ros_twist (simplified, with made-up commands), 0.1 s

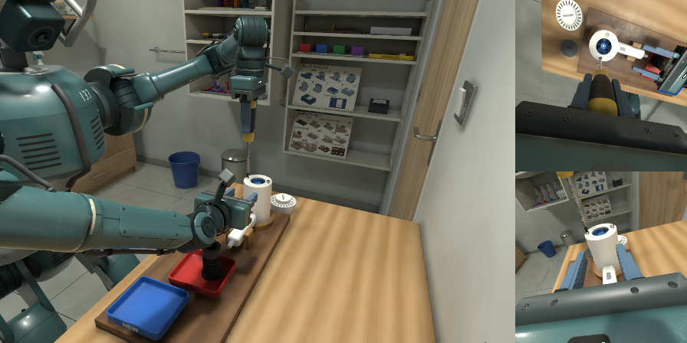R 439 158 155, -1 98 -17, 100 1 -1, 46. L 408 259 289, 0 -1 -100, 7 -100 1, 29. Base. Camera 691 -402 508, -32 84 -43, 93 37 3

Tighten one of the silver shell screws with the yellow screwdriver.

right_twist: {linear: {x: 0.000, y: 0.000, z: 0.000}, angular: {x: 0.00, y: 0.00, z: 0.00}}
right_gripper: {position: 0.046}
left_twist: {linear: {x: 0.000, y: 0.000, z: 0.000}, angular: {x: 0.01, y: -0.02, z: -1.91}}
left_gripper: {position: 0.018}
cmd_vel: {linear: {x: 0.000, y: 0.000}, angular: {z: 0.00}}
